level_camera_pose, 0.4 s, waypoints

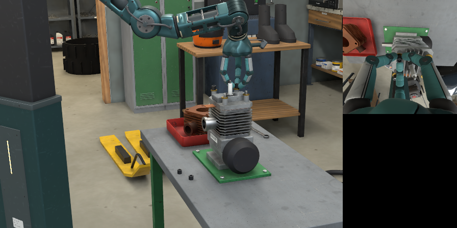R 198 406 1610, -1 100 -1, -20 -1 -98, 14, tips 0 -15 152, 12 7 152, -14 8 152. Base. Camera 664, -1 30 95, 100 3 0
R550601653499600499480499402014t500500500i500500500m500500500 B500500500

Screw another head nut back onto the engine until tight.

R550601652500600500489500401000t500510495i486492492m513492493
